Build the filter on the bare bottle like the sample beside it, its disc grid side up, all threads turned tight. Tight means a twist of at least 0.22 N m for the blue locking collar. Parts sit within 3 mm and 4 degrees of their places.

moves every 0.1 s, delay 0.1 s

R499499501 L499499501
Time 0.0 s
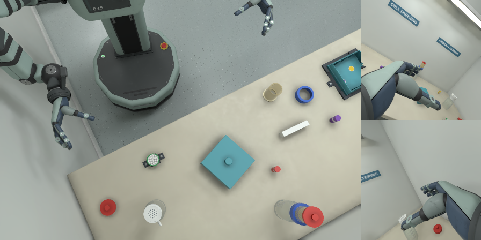C577 R434702289584509446449475418081t513490603i518589604m503590605r489590602e380653348 L557702376442506419419506558081t513510603i518411604m503411605r489410602e528683486

R499498501 L499497501
R498492501e500493499 L499492501e500493500
R498485501e501486498 L498485501e501485500
R499479501e500479501 L498478501e500479500
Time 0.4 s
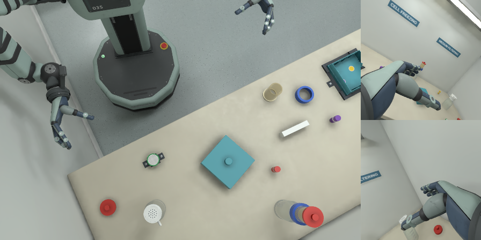C577 R434700289584509446449475418081t513490603i518589604m503590605r489590602e379651348 L557700376442506419419506558081t513510603i518411604m503411605r489410602e528682486

R499474501e495473507 L499474501e499477500
R499473501e495473507 L499474501e499477500
R499476501e497476503 L498476501e500478500
R499479500e500479500 L499478501e500479500
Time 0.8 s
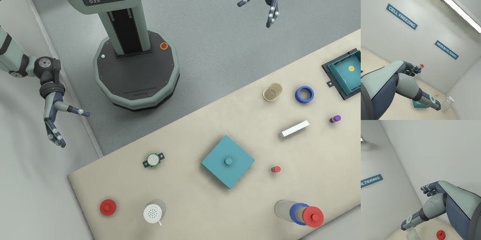C577 R434689289584509446449475418081t513490603i518589604m503590605r489590602e378640350 L557689376442506419419506558081t513510603i518411604m503411605r489410602e527672486

R498480500e501480498 L499479500e501480500
R499479501e501480499 L499479500e501479500
R499477501e500478501 L498477501e500478500
R499477501e500478501 L498477502e500478500
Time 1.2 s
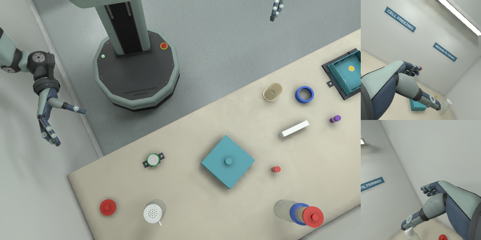C577 R434680289584509446449475418081t513490603i518589604m503590605r489590602e378631350 L557680375442506419419506558081t513510603i518411604m503411605r489410602e528663486

R498478501e501479499 L499478502e500479500
R498482501e504484494 L499482501e502480499
R499488501e507491490 L499488500e503484499
Re505498494
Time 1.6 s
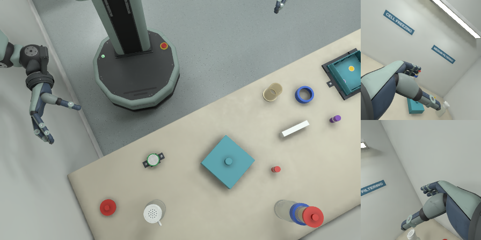C577 R434672289584509446449475418081t513490603i518589604m503590605r489590602e379622349 L557671376442506419419506558081t513510603i518411604m503411605r489410602e528654486

L499498501
hold
L498498502
hold
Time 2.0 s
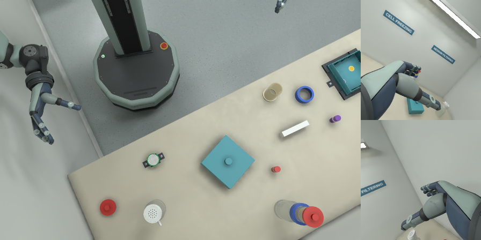C577 R434671289584509446449475418081t513490603i518589604m503590605r489590602e380621348 L557671376442506419419506558081t513510603i518411604m503411605r489410602e528652486

B501501500
B505507498
B512517494
B520528490
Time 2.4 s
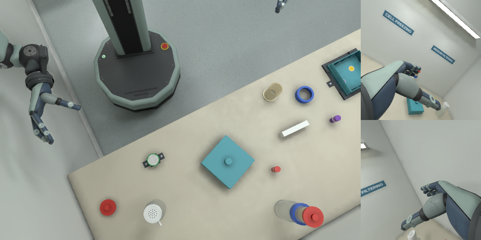C577 R434671288583508445449475418081t513490603i518589604m503590605r489590602e381621347 L558670375441506419419507559081t513510603i518411604m503411605r489410602e529652485

B527537487
B532544485
B535548484
B536549483
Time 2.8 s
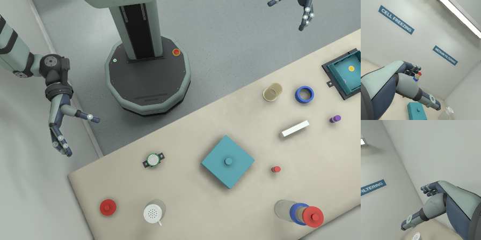C577 R448671279581509442446475420081t513490603i518589604m503590605r489590602e395621342 L576671360438506422422506562081t513510603i518411604m503411605r489410602e548652474

B535548483
B531543485
B526536488
B520528490
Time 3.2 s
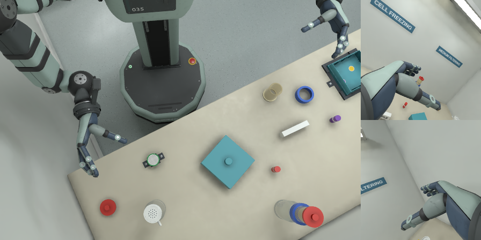C577 R464671268578509438442475423081t513490603i518589604m503590605r489590602e413621333 L595671343434506425425506566081t513510603i518411604m503411605r489410602e573652457

B512517494
B505506498
hold
hold
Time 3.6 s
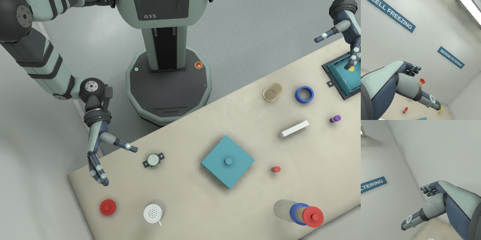C577 R469671264577509437441475424081t513490603i518589604m503590605r489590602e421621329 L601671337433505426426506567081t513510603i518411604m503411605r489410602e582652451

hold
hold
hold
hold
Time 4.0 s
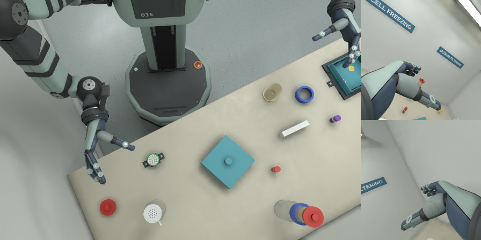C577 R468671265577509437441475424081t513490603i518589604m503590605r489590602e421621329 L600671338433506426426506567081t513510603i518411604m503411605r489410602e583652450

hold
hold
hold
hold
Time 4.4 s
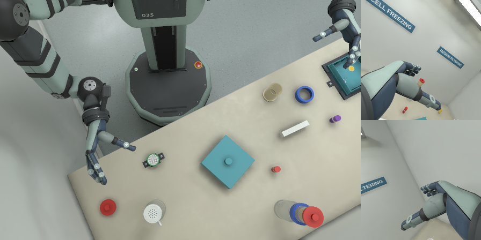C577 R468671265577509437441475424081t513490603i518589604m503590605r489590602e421621329 L600671338433506426426506567081t513510603i518411604m503411605r489410602e583652450

Ri499500500m500493500r500498500
Ri497500500m500474495r500479500
Ri496500500m501456478r501454487
Ri496500500m502458461r502451465
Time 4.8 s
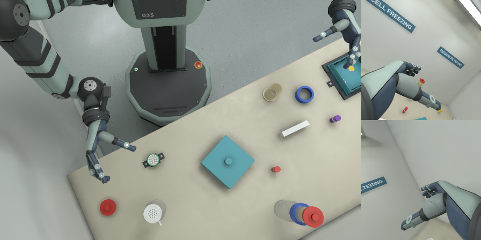C577 R468671264577509437441475424078t513490603i516589604m503571603r489576603e421621329 L600671337433506426426506567081t513510603i518411604m503411605r489410602e583652450

Rm501475464r502468455
Rm501492480r501491470
Rm500498493r501499487
Rm500500498r500500496
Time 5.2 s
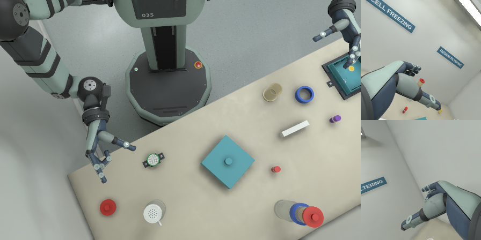C577 R468671265577509437441475424061t513489603i513589604m505537564r491534559e421621329 L600671338433506426426506567081t513510603i518411604m503411605r489410602e583652450

R501501500t500502501i500494502 L500503500499500501500t500498501i500502501m500502500r500502500
R508508498502500501500t500505501i500491501 L504516498498500505500t500495501i500505501m500506500r500506500
R516517496504501502500t500508501r500500499 L507530495496500509500t500492501i500508501m500509500r500509500
R523523494505501503500t500511501i500496500e471523490 L506543490496500511500t500493500m500505500r500505500
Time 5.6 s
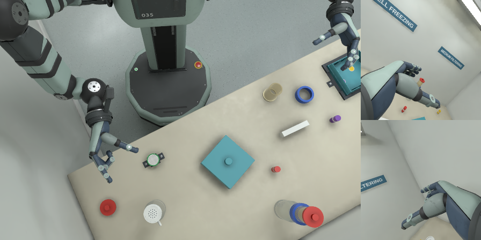C577 R471674263577511437441476423054t513492604i513581606m505537563r491534556e421621329 L601675337433501426426504567079t513507604i518415605m503415605r490414602e585655449

R526526493506502503500t500506501e462542483 L501550486497501511500t500495500i500504500m500505500r500505500
R523530494507502504500t500506501i500489501m500500499r500500499e469552480 L493552483499503509500t500495501m500502500
R519533496507502505500t500495499i500498500m501500500r500499500e480555479 L486551483501504507500t500486501i500508501m500505500
R517536500507502505500t500498499i500500499m500499500r500500501 L481549484503504505500t500499500i500501500m500501500
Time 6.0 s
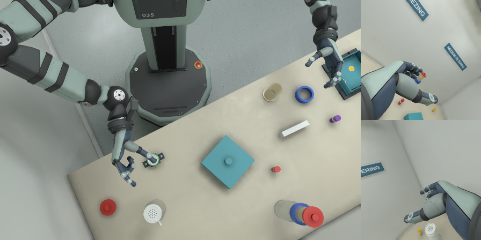C577 R481687260574521436439480423042t513501606i513574606m505537562r492534555e408637322 L601697330432488428428495569066t513499605i518421606m503420605r490420602e596669442

R514538504508502505500t500499499 L479548485503505503500t500495500i500502500m500502500
R508539508508502505500t500502499i500501500 L476547487504507501500t500507499i500497499m500499500
R502540511508503505500t500503499 L473546489505508499500
R497539514508503504500t500510501i501488501m500501499r500500498 L471546492506509496500
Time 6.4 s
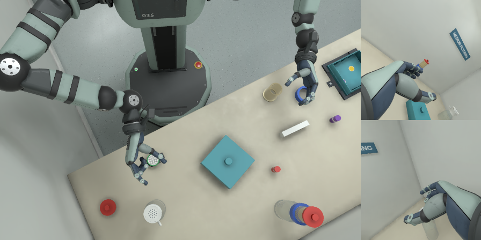C577 R486704261569534436437484424044t513500605i513577605m505536562r492534556e406657316 L591718324426488433434489575062t513496605i518423605m503422605r490421602e604679429

R492539515509503504500t500501500i500499500m500501500r500500499 L472545495507510493500
R490538517509502505500i500503500 L475544499508511490500e508510475
R488537518509502505500 L480542504508511488500e506507479
R488536519508502505500 L488536508507511486500e506500481
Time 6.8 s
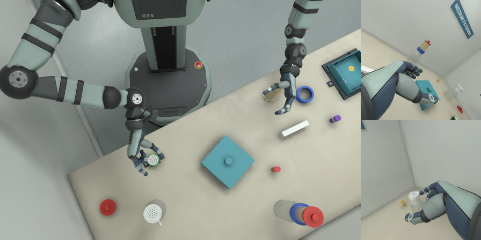C577 R483722268564547439435490424041t513503605i513575606m505537562r492534555e404671315 L580738322416504445445488583066t513500604i518421605m503421605r490421602e609685416

R486535519508503505500 L496530510506510485500
R484535519508503504500 L503525512506510484500
R482534520508503504500 L508520513505509483500
R482532520508502504500 L513516514504509483500e505485489
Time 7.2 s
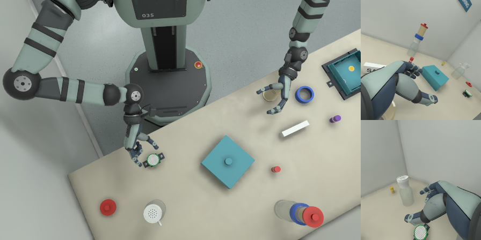C577 R477738276558558443433495426042t513502604i513577606m505537562r492534555e402680317 L579752327413528460456491590066t513500604i518421605m503421605r490421602e612683409

R482532518507502504500 L518512514503508483500e502487502
R486531514506502503500 L524508516504507483500
R491530510505502503500 L527504516503507483500
R496527504505501503500 L530500515503507483500
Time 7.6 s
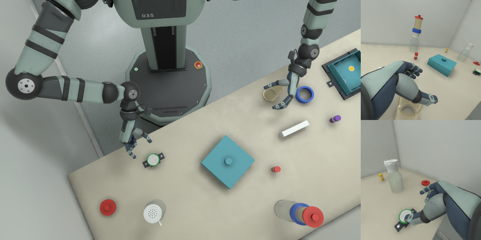C577 R470752283553567448430499428042t513502604i513577606m505537562r492534555e400685319 L589758334419551472466496594066t513500604i518421605m503421605r490421602e613677409

R501524499504501502500 L530497513503506484500
R504519496 L525495511502504487500
R505513495 L519495509501503490500
R503507497 L510497505
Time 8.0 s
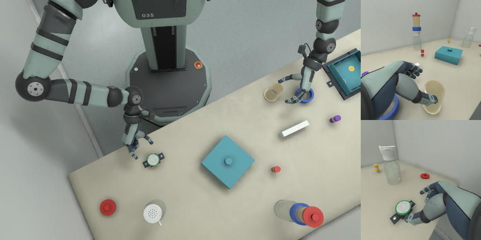C577 R471762282550571450430500429042t513502604i513577606m505537562r492534555e403692319 L601757339430569481473499596066t513500604i518421605m503421605r490421602e611672415

hold
hold
L498499501500500499500
L499499501
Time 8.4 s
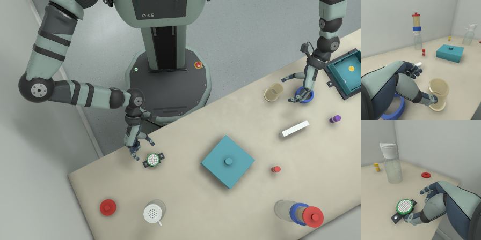C577 R472763281550571450430500429042t513502604i513577606m505537562r492534555e405693319 L603757340431570482474500597066t513500604i518421605m503421605r490421602e611671416

hold
R498498501
hold
hold
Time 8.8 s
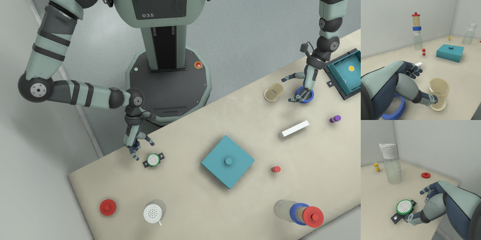C577 R472763281550571450430500429042t513502604i513577606m505537562r492534555e404693319 L603757340432571482474500597066t513500604i518421605m503421605r490421602e611671416

R500501500
R505508495
R510516490
R511518488
